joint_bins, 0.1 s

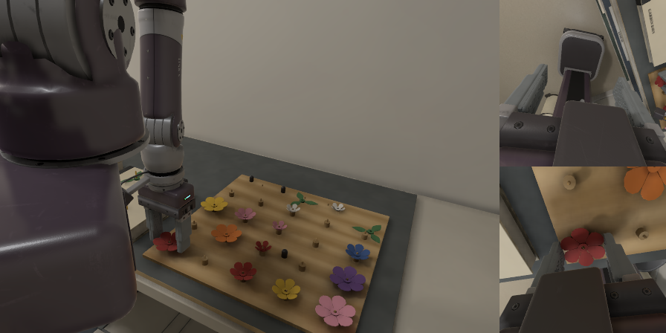R joints 28 39 49 107 0 -14 23, 259 -294 45, -1 0 -100, -78 -63 0, 57. L joints -29 19 12 119 0 31 29, 349 29 276, 0 0 -100, 0 -100 0, 94. Torso joints 843. Base. Camera -285 -218 469, 82 -36 -44, -39 -92 4

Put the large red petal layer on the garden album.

128 125 128 130 128 129 128 152 128 128 128 128 128 128 128 255 128 128 128 128
